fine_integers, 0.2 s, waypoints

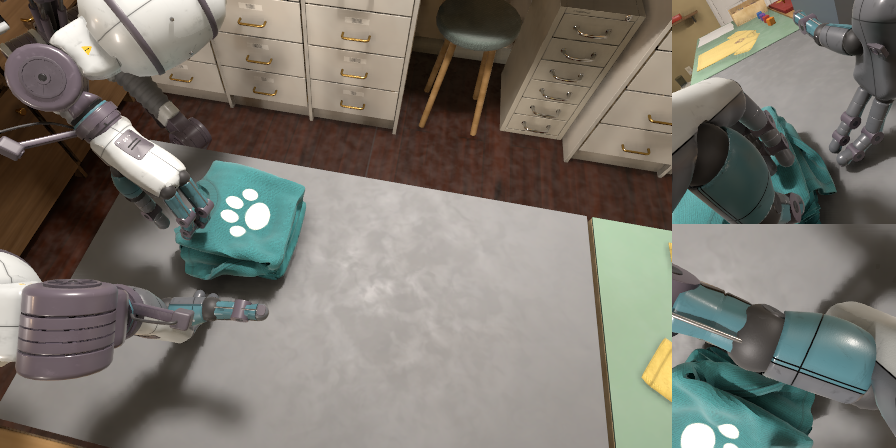R 767 -218 93, -44 80 -41, 19 -37 -91, 109, tips 154 1 39, 30 130 154, 6 130 155. L 683 -196 115, 18 -12 -98, -92 -38 -12, 30, tips 22 -33 153, 30 -83 155, 6 -84 155. Base. Camera 1096 -282 694, -32 38 -87, 76 65 0
76661,-21846,9294,-19508,-4901,3277,10886,15373,61,3908,3005,12952,15360,557,13021,15484,68278,-19589,11500,-25821,17491,-3378,3017,2161,-3301,15309,2967,-8336,15487,582,-8379,15458,0,0,0

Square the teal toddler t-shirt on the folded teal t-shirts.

76664,-21860,9304,-19507,-4900,3276,10917,15370,52,3910,2997,12968,15388,562,13042,15482,68025,-19832,11008,-25518,17346,-3603,3055,2171,-3294,15307,2965,-8311,15503,579,-8364,15455,3,19,0
